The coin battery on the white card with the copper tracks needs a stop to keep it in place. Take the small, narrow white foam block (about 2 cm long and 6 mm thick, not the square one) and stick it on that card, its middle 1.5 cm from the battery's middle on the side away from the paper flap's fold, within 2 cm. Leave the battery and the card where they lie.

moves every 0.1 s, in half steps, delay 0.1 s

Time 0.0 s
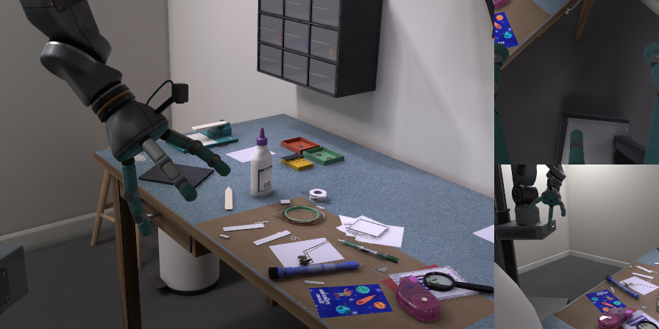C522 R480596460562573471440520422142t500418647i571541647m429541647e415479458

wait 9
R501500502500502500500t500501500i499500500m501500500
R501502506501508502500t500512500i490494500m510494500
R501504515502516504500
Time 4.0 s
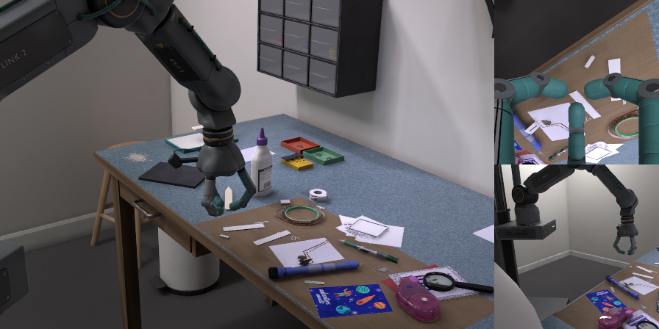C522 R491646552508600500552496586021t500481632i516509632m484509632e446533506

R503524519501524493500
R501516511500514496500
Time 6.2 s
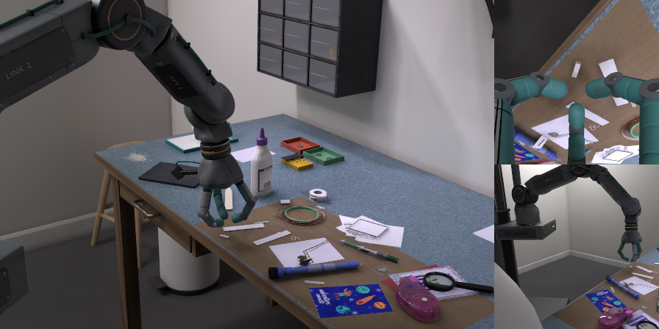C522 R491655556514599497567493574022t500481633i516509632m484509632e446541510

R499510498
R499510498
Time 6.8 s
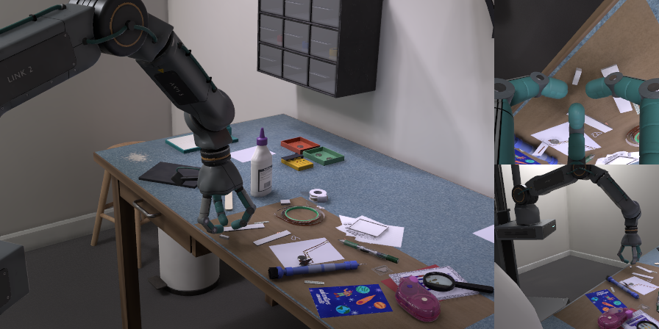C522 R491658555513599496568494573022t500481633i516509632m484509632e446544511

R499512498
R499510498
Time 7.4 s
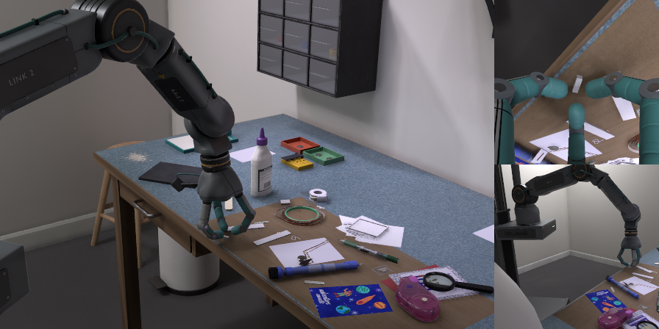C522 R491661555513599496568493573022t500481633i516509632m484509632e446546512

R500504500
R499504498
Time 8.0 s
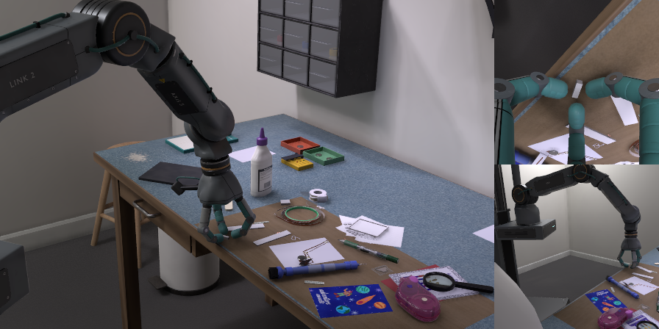C522 R491663555513599496568494573022t500481633i516509632m484509632e447548512

R499504498
R499506498
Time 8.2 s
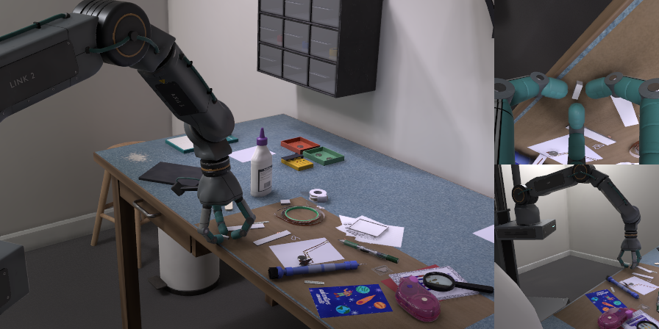C522 R491663555513599496568493573022t500481633i516509632m484509632e447548512

R499498498
hold
Rt500499501
hold
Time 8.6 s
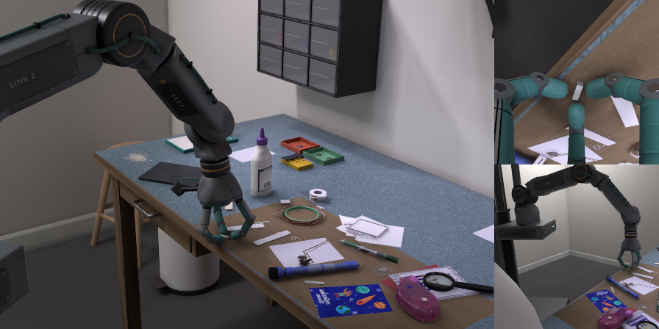C522 R491663555513599496568494573022t500481633i516510633m484509632e447548512

R500498500
Rt500499500
hold
hold
R499496498
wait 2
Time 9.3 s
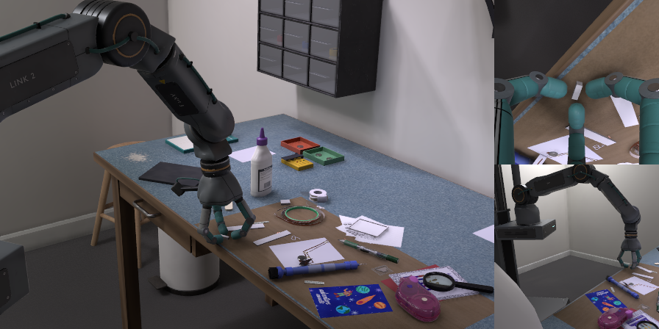C522 R491663555513599496568494573022t500480633i516510632m484509632e447548512

hold
R504498500
R508498498t500505500i496497500m504498500
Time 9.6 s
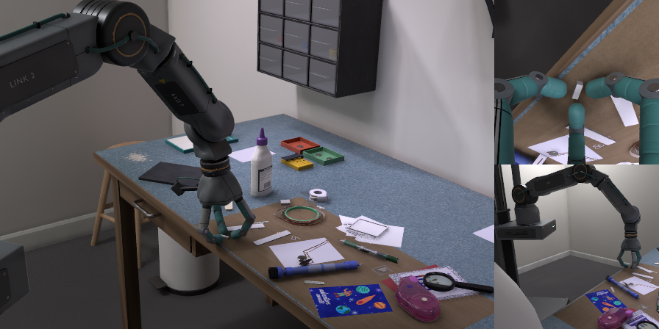C522 R491663555513599496568493573022t500480633i516510633m484509632e447548512

R508498498
Rt500505500i496498500m504498500
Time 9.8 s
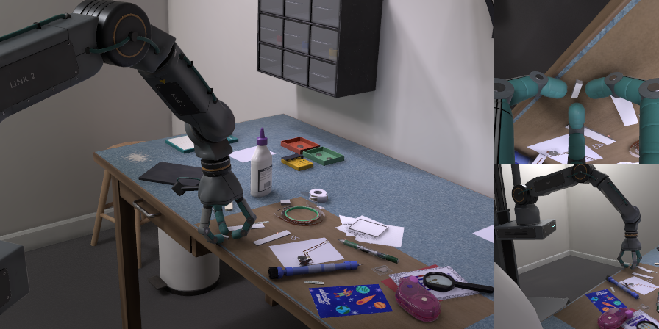C522 R492663555513599496568493573021t500481633i516509633m484509633e447548512

Rt500504500i495498500m504497500
Rt500504500i496498500m504497500
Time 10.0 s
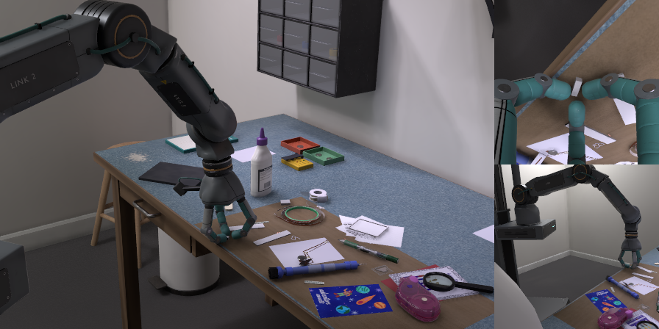C522 R492663555513599496568493573013t500486633i512507633m487507633e447548512

Rt500504500i496497500m504497500
Rt500504500i496497500m505498500
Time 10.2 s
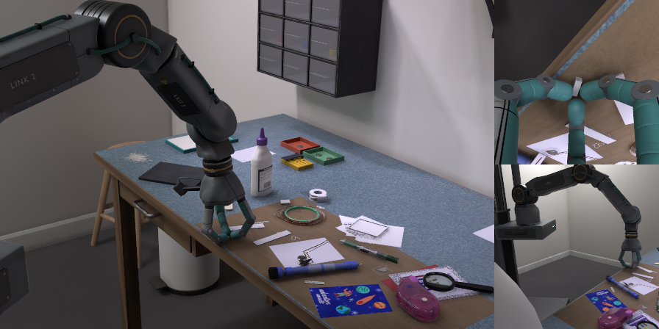C522 R492663555513599496568493573008t500488633i510506633m489506633e447548512

Rt500499500i500499500m505498500
Rt500499499i500500499m505498500
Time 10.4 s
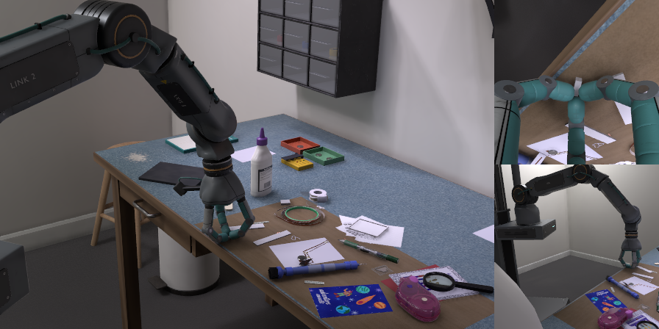C522 R492663555513599496568493573005t500489633i509506634m493504633e447548512

Rt500502499i497498498m500500499
hold
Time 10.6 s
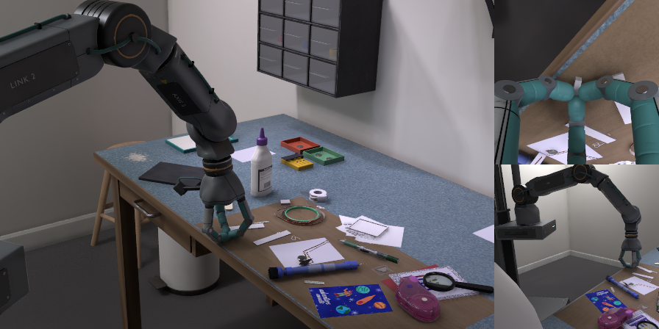C522 R492663555514599496568493573004t500488633i510506633m494504633e447548512

hold
R502490499t500502499m500500499
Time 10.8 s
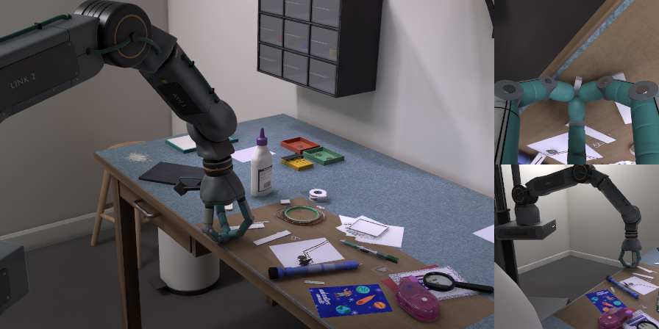C522 R492663555513599496568493573004t500489633i509506633m493504632e447548512

R507482496500498500500
R520468491497490499500
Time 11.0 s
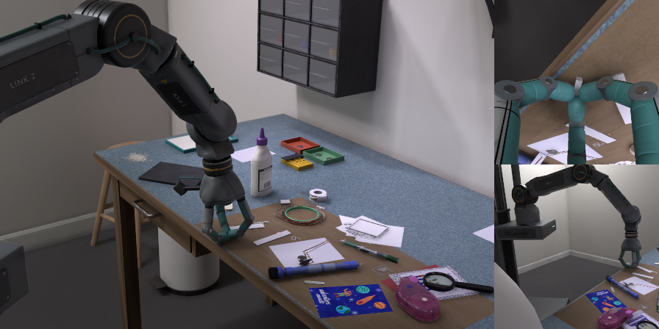C522 R492663555513599496568494573004t500489633i509506634m493504632e447548511

R536462483496482500500i498497498
R557462476493474499500
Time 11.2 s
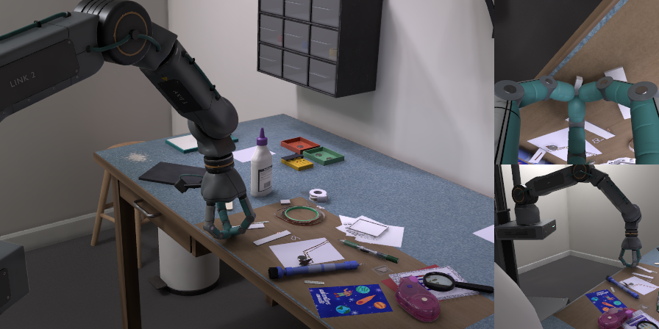C522 R494661555513599496567494574004t500489633i508506634m493504632e448547511

R573466467493470499500
R586474462493468499500
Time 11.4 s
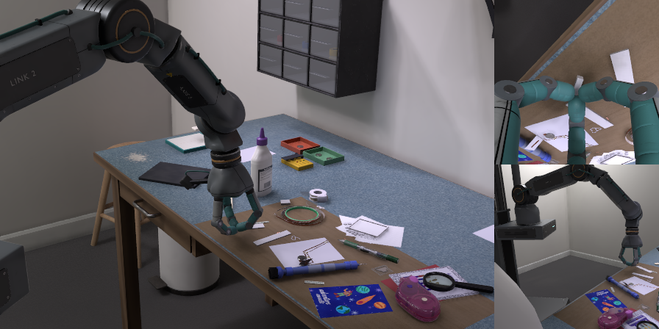C522 R498657553514599495561495579003t500489633i508506633m493504632e449546509

R592480459493468499500
R596488459491468500500
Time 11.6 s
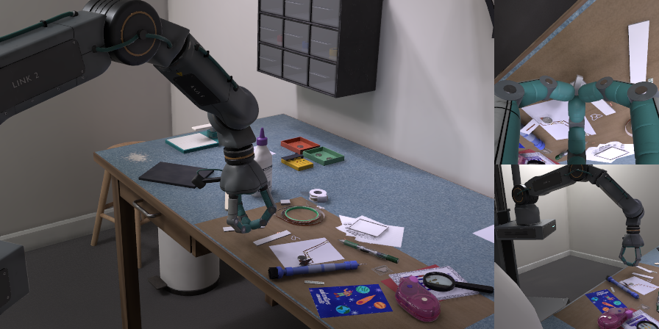C522 R506655549514599494553497585003t500489633i508506633m493504632e453547506

R594496460490468499500
R585504463492468498500
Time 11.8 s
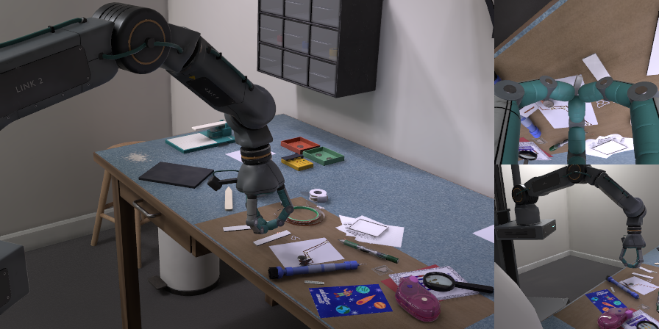C522 R514654546515599493544499590003t500489633i508506633m493504632e457550503

R570508469492470498500
R549512478495474498500
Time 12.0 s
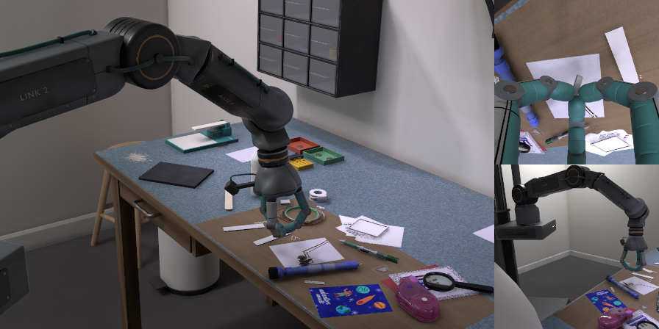C522 R524654541516598492532503595003t500489633i508506633m493504632e461557500

R529514486495480498500
R514510492
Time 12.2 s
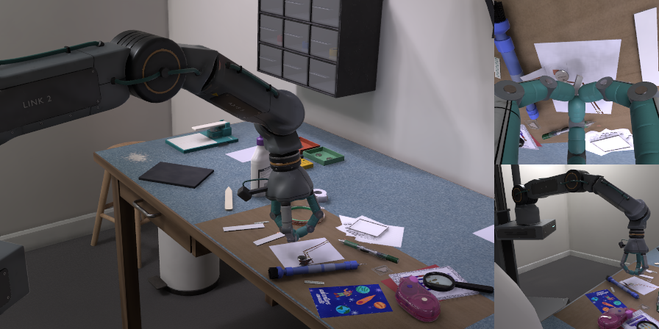C522 R527655540516598491526504596003t500489633i508506633m493504632e462560499

R505504497
hold
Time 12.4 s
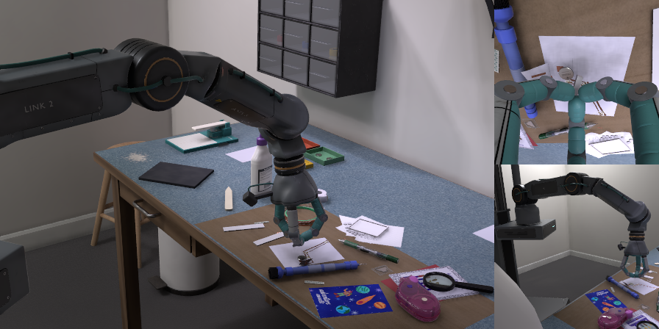C522 R529656539517598491522505597003t500489633i508506633m493504632e463562499

hold
hold
